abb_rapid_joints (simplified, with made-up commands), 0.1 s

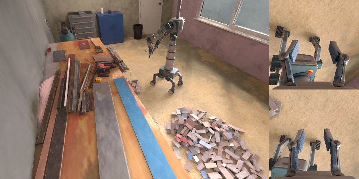R joints 51 25 -105 77 -152 45 -105, 461 -122 619, 37 6 -93, 19 -98 1, 44. L joints 48 26 -109 73 -135 30 -84, 398 96 581, 18 -27 -95, 33 -89 31, 68. Torso joints 412. Base. Camera -1220 2490 1950, 51 -60 -61, -76 -65 0
T_ROB_R: MoveAbsJ [50.6,25.5,-105.4,76.7,-151.9,45.0,-105.1], v10, fine, tool0;
T_ROB_R: g_MoveTo 44.0;
T_ROB_L: MoveAbsJ [48.2,25.6,-108.8,73.4,-134.8,30.0,-83.5], v10, fine, tool0;
T_ROB_L: g_MoveTo 67.9;
Set_torso [412.0];
Set_base [0.0,0.0,0.0];

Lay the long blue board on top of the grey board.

T_ROB_R: MoveAbsJ [50.5,25.4,-105.4,76.6,-151.9,44.9,-105.2], v10, fine, tool0;
T_ROB_L: MoveAbsJ [44.9,33.7,-107.2,77.7,-130.8,24.8,-69.6], v400, fine, tool0;
Set_base [-0.1,-0.1,0.0];
